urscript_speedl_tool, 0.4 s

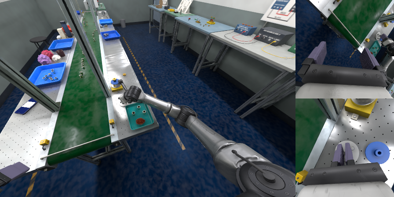R -178 538 456, -56 71 43, 61 0 80, 8. L -396 363 -11, -16 81 56, 58 -38 72, 94. Base. Head -38 50. Camera 592, 0 77 64, 100 0 0

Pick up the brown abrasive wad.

speedl(in_tool([0.000, 0.000, 0.000, 0.00, 0.00, 0.00]), a=5) # right
rq_move(175) # right
speedl(in_tool([0.000, 0.000, 0.000, 0.00, 0.00, 0.00]), a=5) # left
rq_move(98) # left
set_base([0.000, 0.000, 0.000])
set_head([0.00, 0.00])
